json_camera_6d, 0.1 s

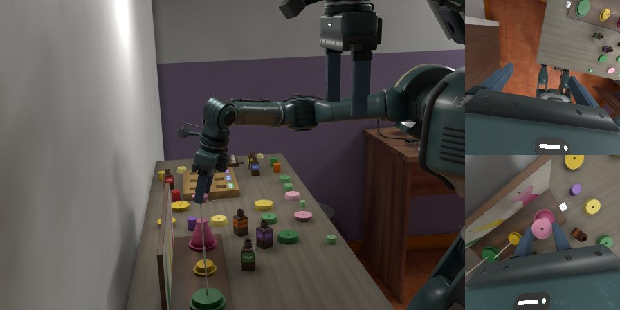R -74 96 1168, -21 92 34, 26 -28 92, 38. L 163 -79 697, 4 96 27, -9 -27 96, 110. Base. Camera 554, -4 -96 -27
{"right": {"position": [-0.074, 0.096, 1.168], "rotation": [-0.942, -0.285, 0.180, 0.261, -0.278, 0.924], "gripper": 0.038}, "left": {"position": [0.163, -0.079, 0.697], "rotation": [-0.995, 0.061, -0.073, -0.087, -0.268, 0.959], "gripper": 0.110}, "base": [0.000, 0.000, 0.000]}

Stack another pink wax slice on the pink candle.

{"right": {"position": [-0.072, 0.123, 1.177], "rotation": [-0.941, -0.287, 0.180, 0.261, -0.277, 0.925], "gripper": 0.034}, "left": {"position": [0.163, -0.080, 0.697], "rotation": [-0.995, 0.061, -0.073, -0.087, -0.268, 0.959], "gripper": 0.110}, "base": [0.000, 0.000, 0.000]}
